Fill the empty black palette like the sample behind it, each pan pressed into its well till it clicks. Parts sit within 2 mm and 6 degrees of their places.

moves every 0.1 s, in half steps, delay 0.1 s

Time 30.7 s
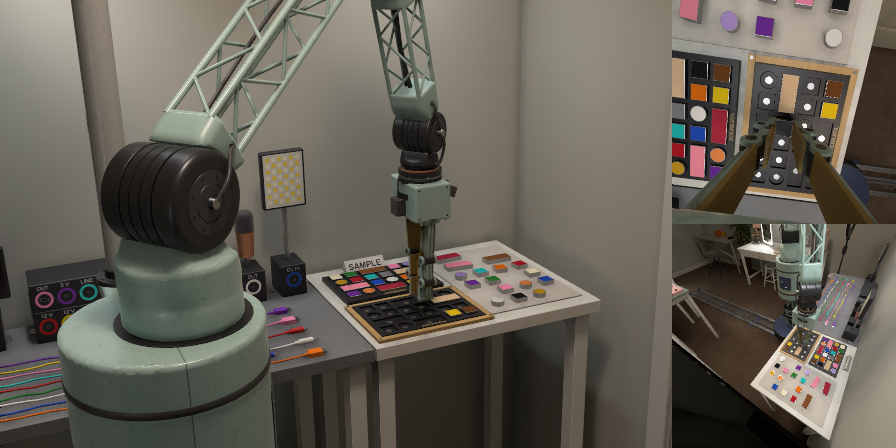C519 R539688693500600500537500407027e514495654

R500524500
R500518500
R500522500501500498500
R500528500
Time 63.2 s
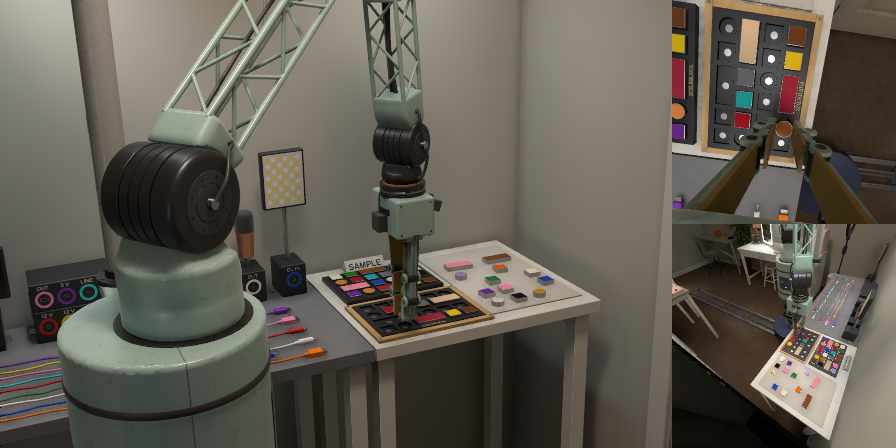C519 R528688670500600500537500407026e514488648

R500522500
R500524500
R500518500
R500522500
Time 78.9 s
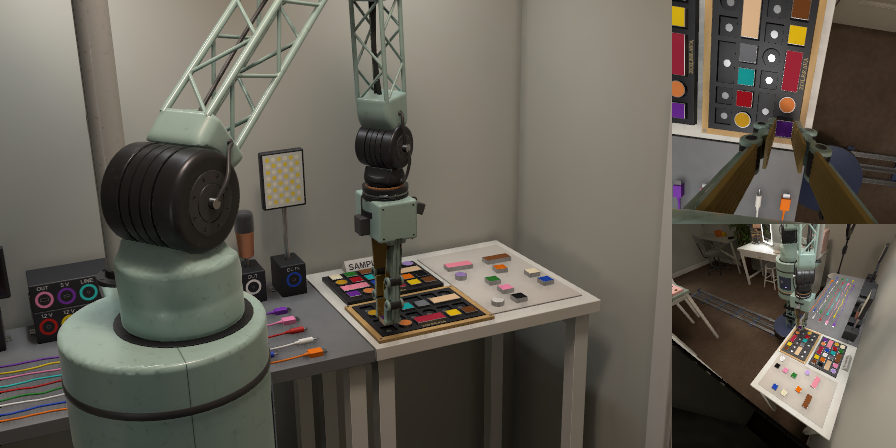C519 R520688666500600500537500407027e510487650

R498524499
R500524500
R500518500
R500520500
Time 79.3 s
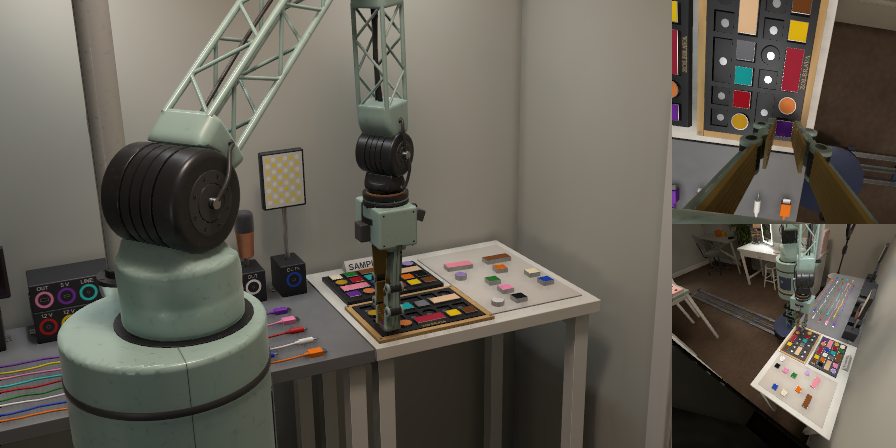C519 R520692666499600500537500407027e511490652

R500526500
R498524499
hold
hold
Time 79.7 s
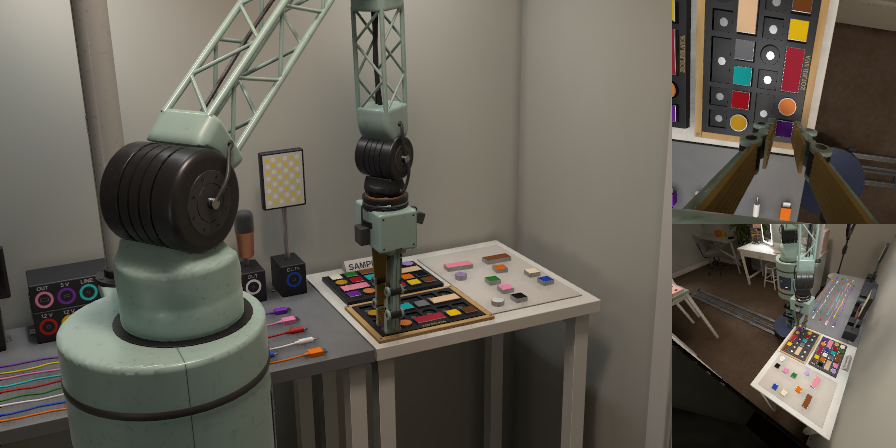C519 R520693666500600500537500407027e512491653

R500512500
R498502499500500500510
R498500499500500500507
hold
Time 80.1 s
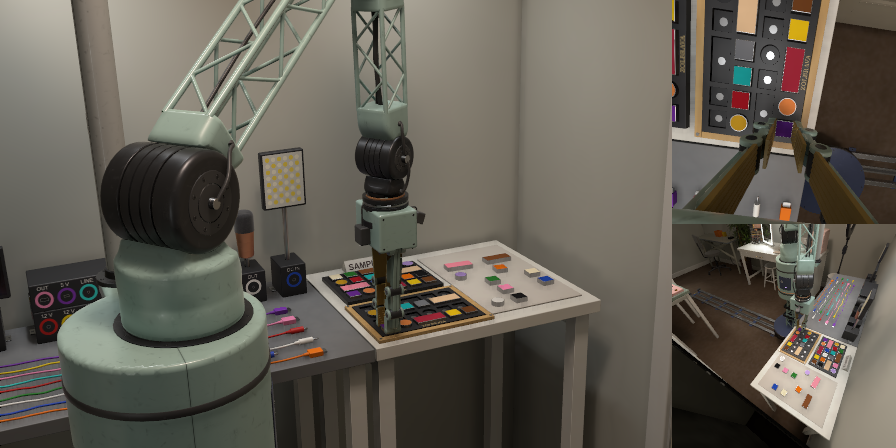C519 R520693666500600501537501407027e512491653

hold
R500498500
R502488501
R502476504500500500506
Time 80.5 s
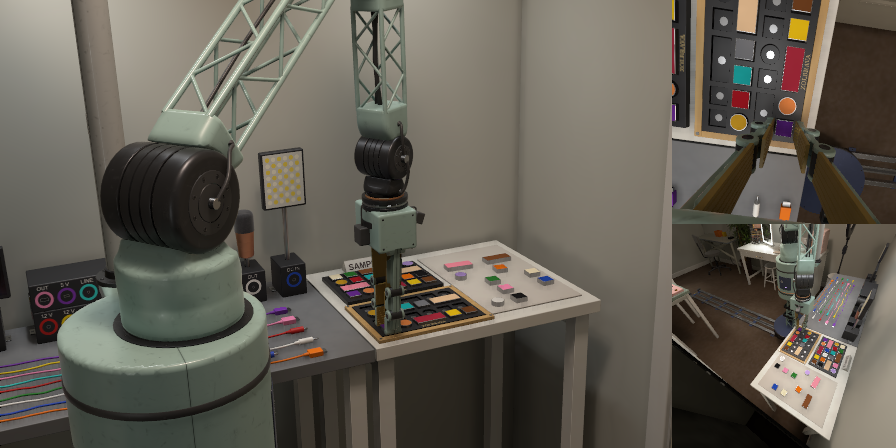C519 R519693666500600500537500407034e512491653

R507472511
R515476522
R527484540
R539490557
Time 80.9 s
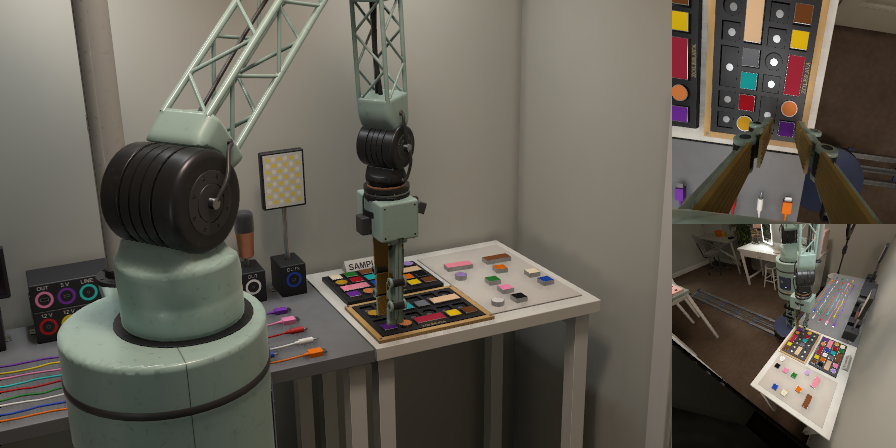C519 R521687668500600500537501407040e510487650

R549496573
R555498582
R556500586
R558500587
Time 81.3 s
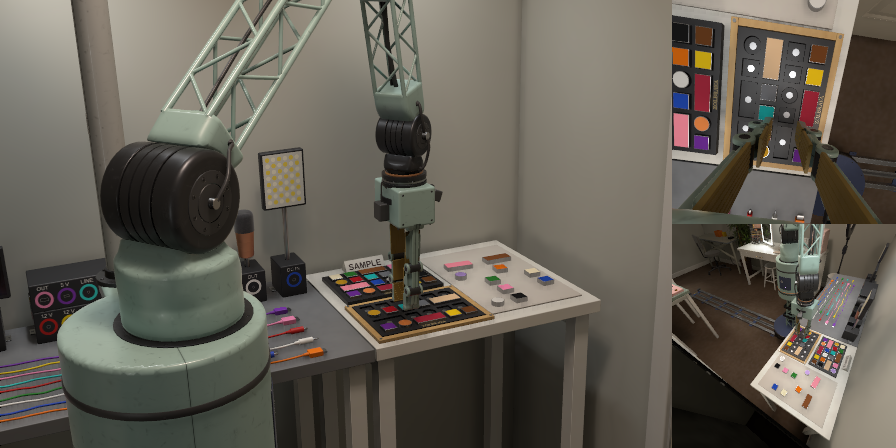C519 R531686683499600499537500407040e512489651

R559502586
R558502587
R558500587
R558500587
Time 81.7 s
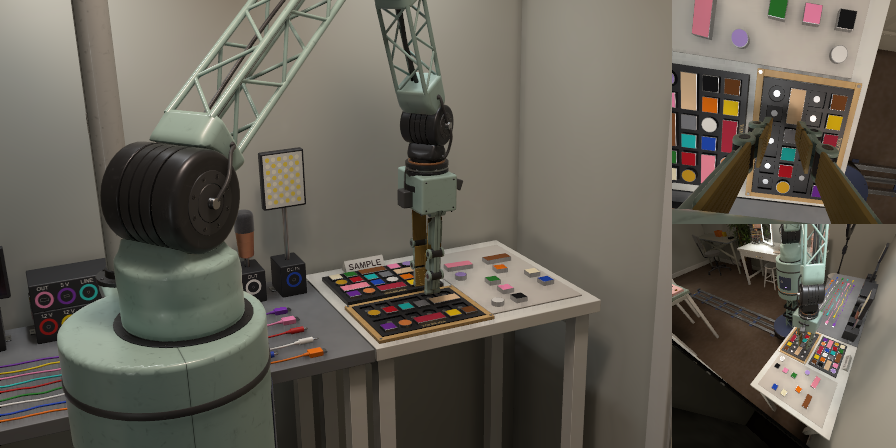C519 R544686702499600499537499407040e515497656

R559502586
R558502585
R551504574
R544504563
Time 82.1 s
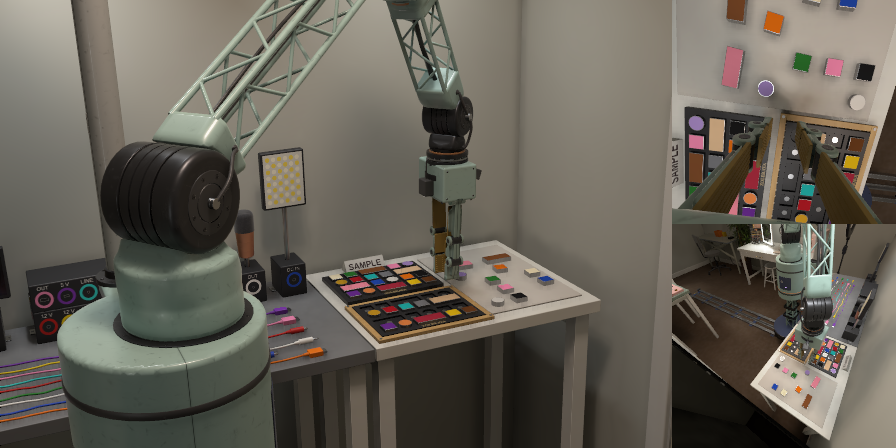C519 R556686720498600498537499407040e519507661

R532508549
R524510534
R512510520
R508508512
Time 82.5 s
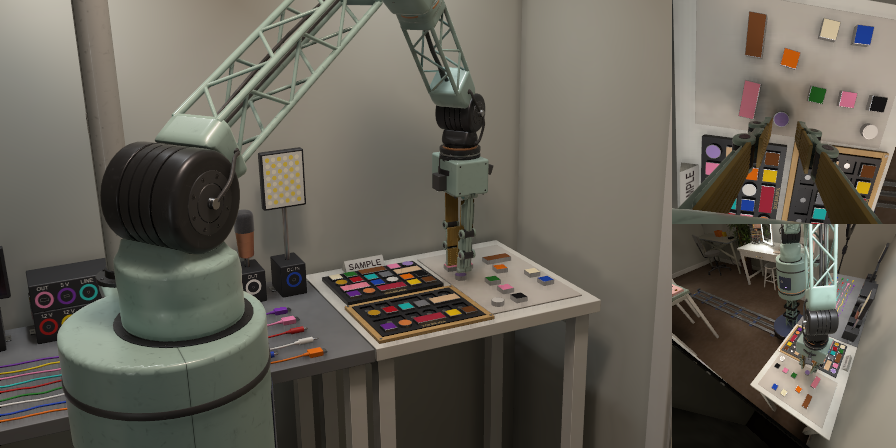C519 R564687731499600499537499407040e521516665

hold
hold
hold
hold
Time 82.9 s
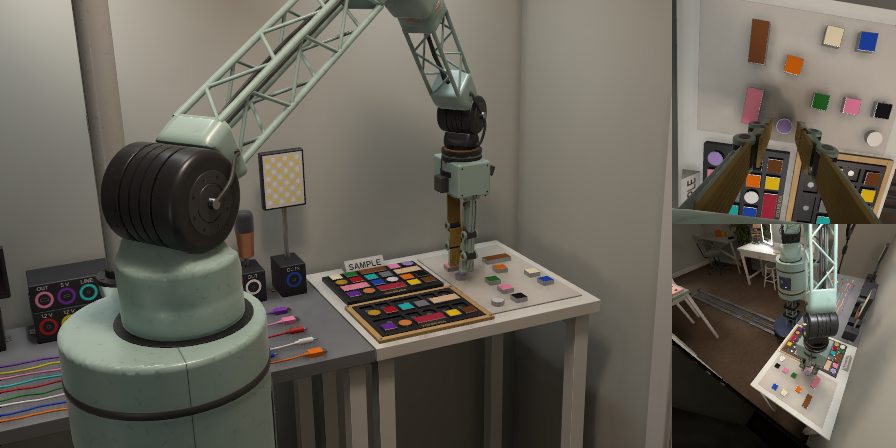C519 R565688733499600500537500407040e522517665

R500516500
R498526499
R498524499
R500510500
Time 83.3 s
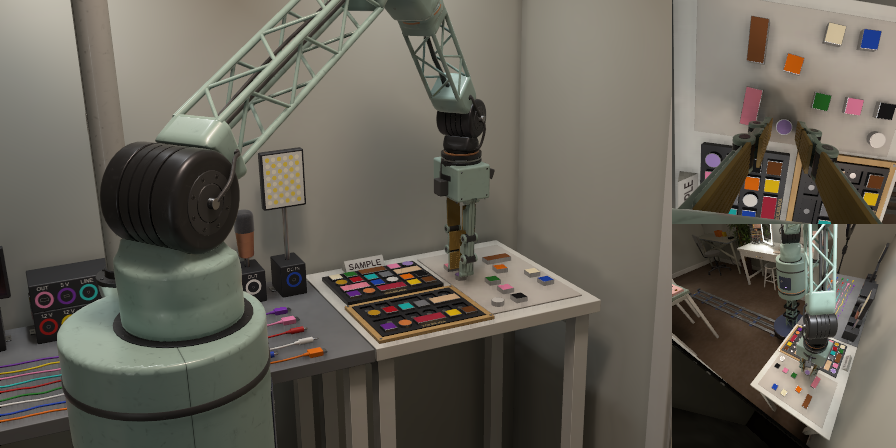C519 R565691733500600500537500407040e522519666

hold
hold
R500500500500500500478
hold
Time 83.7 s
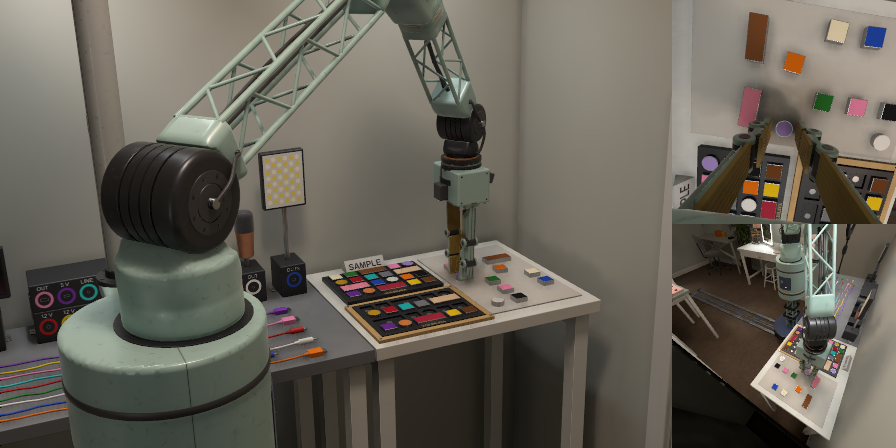C519 R565692733500600500537500407040e522520666

hold
hold
hold
hold
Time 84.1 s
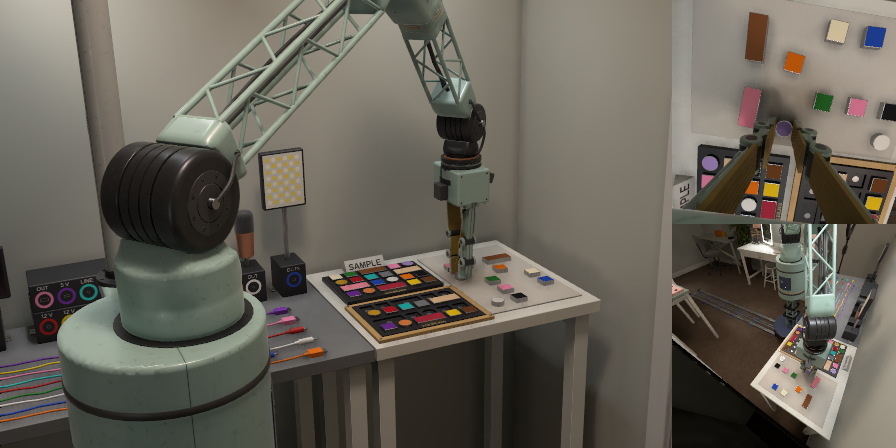C519 R565692733500600500537500407026e522520666

R500498500
R500488500
R498476499
R495470491
R489476481
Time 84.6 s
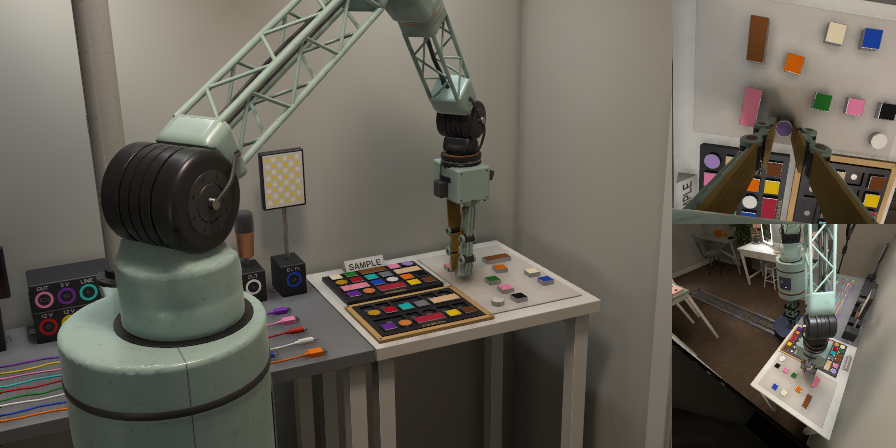C519 R565690733500600500537500407026e522518665

R483486466
R478490454
R472496442
R467498435
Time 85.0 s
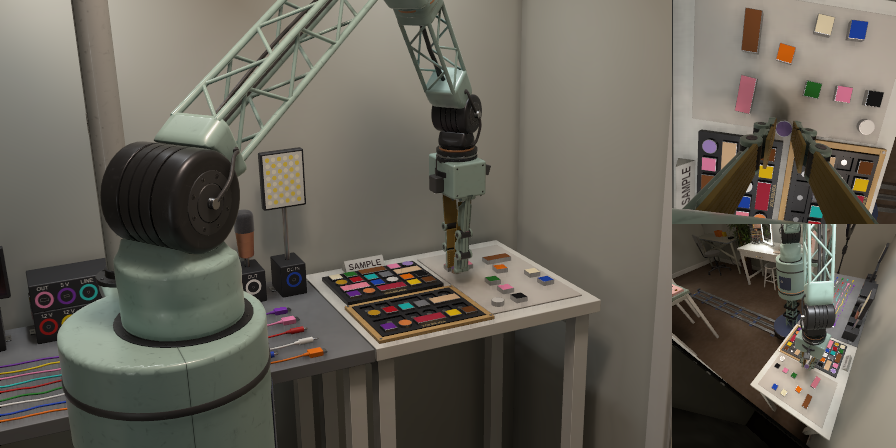C519 R561686726500600501537501407026e520510662

R468500438496500502500
R474502449
R482506462496500502500
R486506473
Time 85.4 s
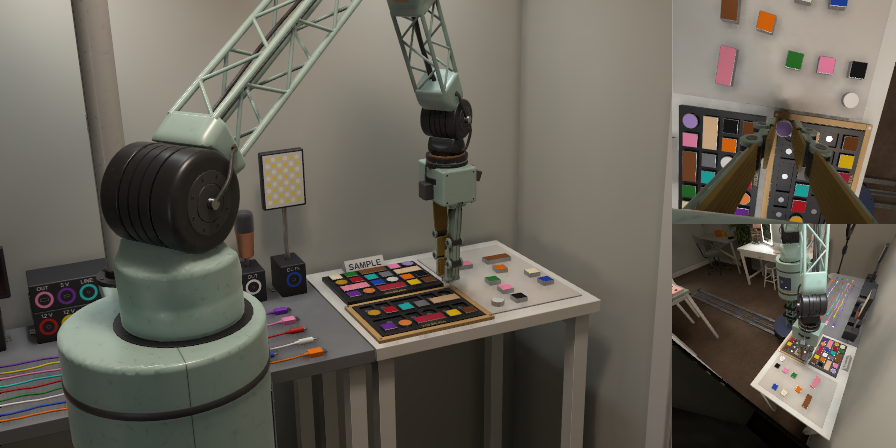C519 R555686713501600501537501407026e519503658

R490506484
R495506491
hold
hold
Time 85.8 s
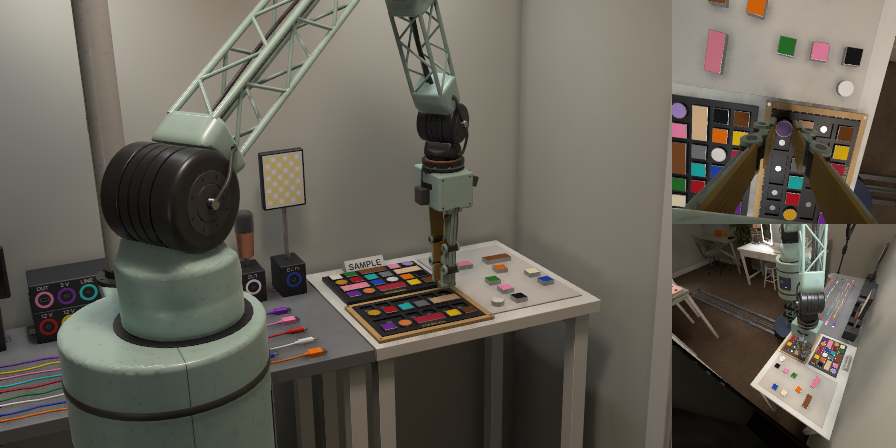C519 R552687709500600500537500407026e519502657

hold
R500510500
R500520497
R501520498
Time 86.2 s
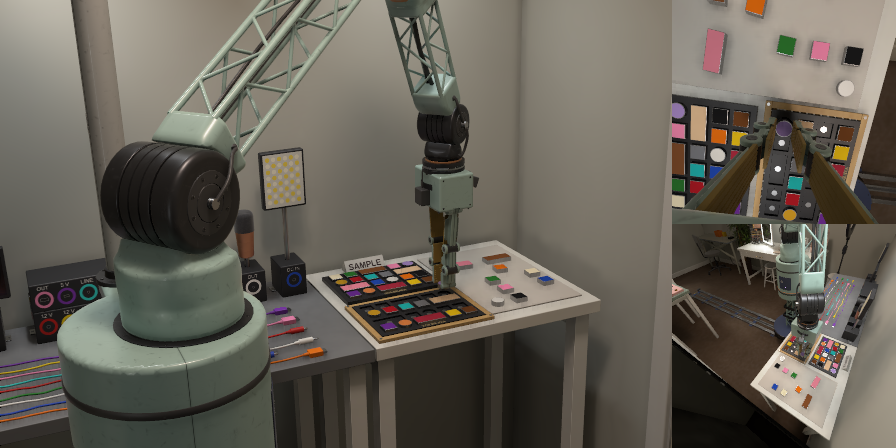C519 R552688709500600500537500407026e519503658

R500512500500500500510
R500504500500500500506
hold
hold
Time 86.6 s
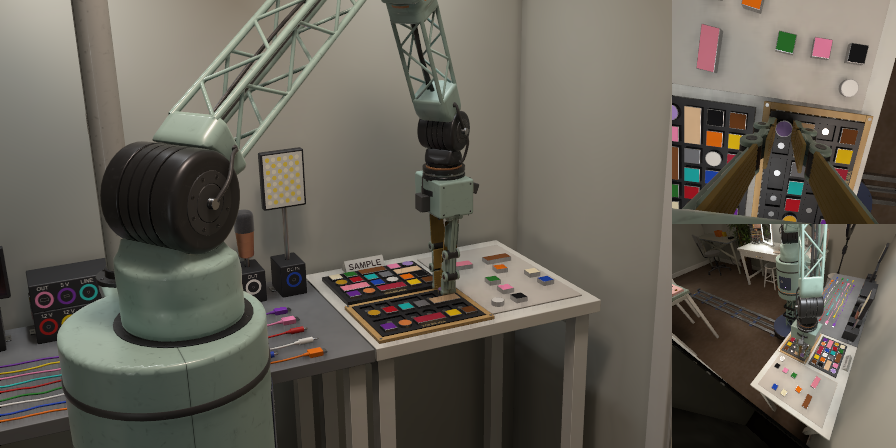C519 R552691709500600500537500407029e520505659

hold
R500496500
R500494500500500500484
R500494500
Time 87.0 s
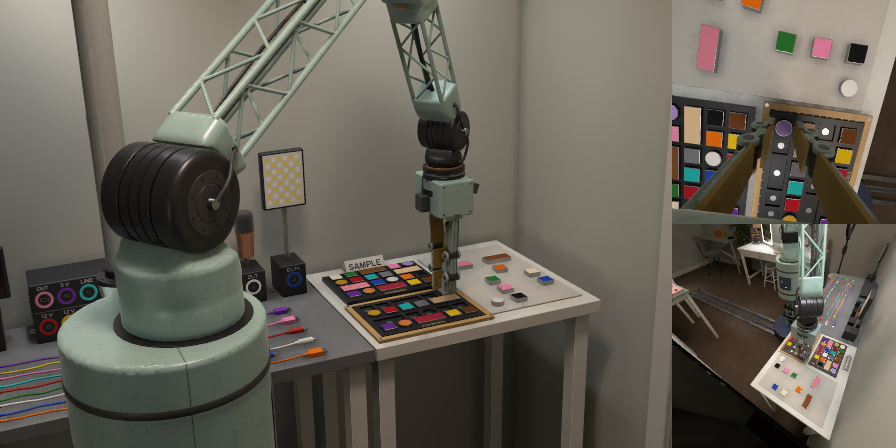C519 R553691709500600500537500407032e520505659

hold
hold
R500502500
R500508500
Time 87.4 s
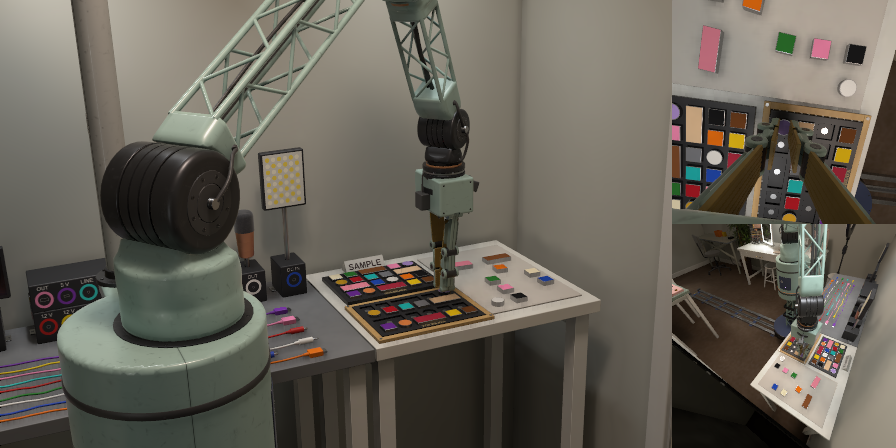C519 R553690709500600500537500407016e519504658

R500514500
R500524500
R500532500
R500534500
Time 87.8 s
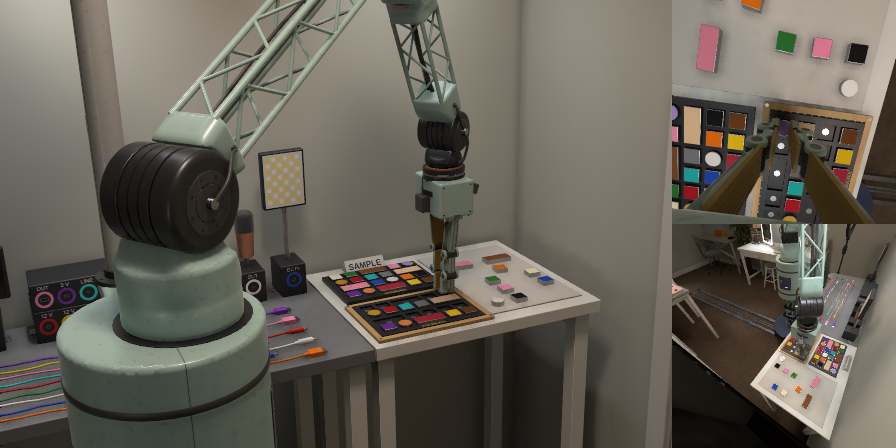C519 R553691709500600500537500407016e520505659

R500532500500500500500
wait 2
R500512500
R500494500
R500480500
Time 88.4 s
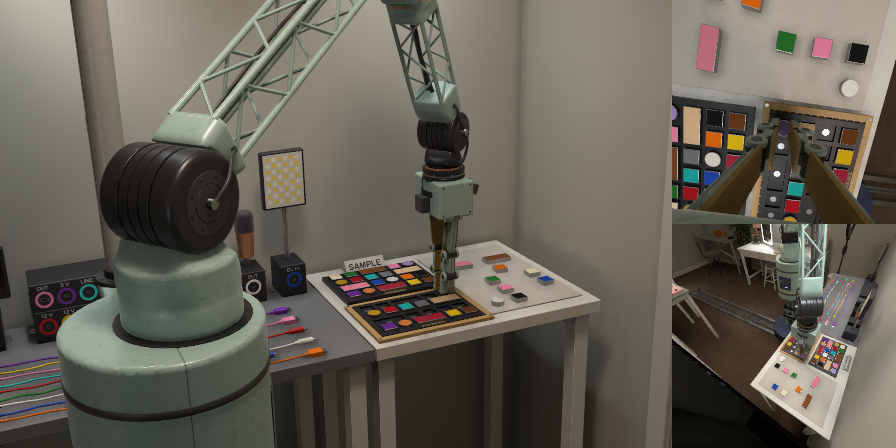C519 R553692709500600500537500407016e520505659

R500470500500500500523
R510476498
R525484494500500500500
R543492491
